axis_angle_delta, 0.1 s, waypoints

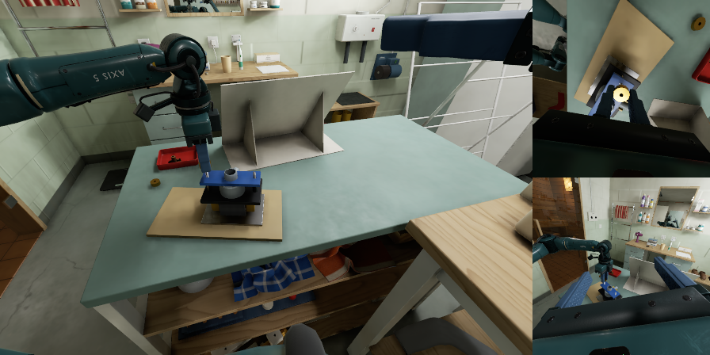R 361 -93 438, 63 78 -7, 75 -58 32, 110. L 497 203 157, 0 0 -100, 90 43 0, 25. Base. Camera 114 12 437, 77 11 -62, 14 -99 0

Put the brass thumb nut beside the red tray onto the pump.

left position: 0.0 0.0 -0.2; rotation: 0.14 -0.19 -0.97 0.5; gripper: 0.0
base: 0.0 0.0 0.0
